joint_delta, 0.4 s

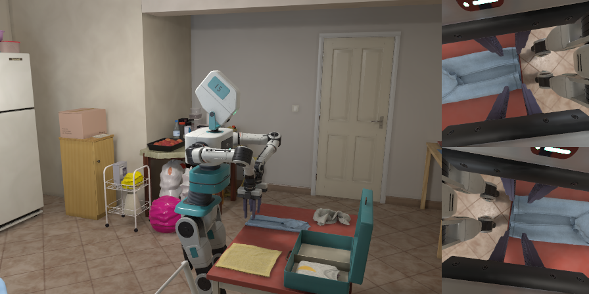R joints 100 22 -124 124 79 -56 13, 306 -68 56, 0 7 -100, 100 -1 0, 34. L joints 91 20 -115 120 78 -65 12, 307 38 56, -1 -7 -100, -100 1 0, 34. Torso joints 385. Base. Camera 860 -2086 895, -33 92 -21, 94 34 0

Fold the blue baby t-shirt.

R494499496496492503501500 L491504499500486502501500 T501 B500500500
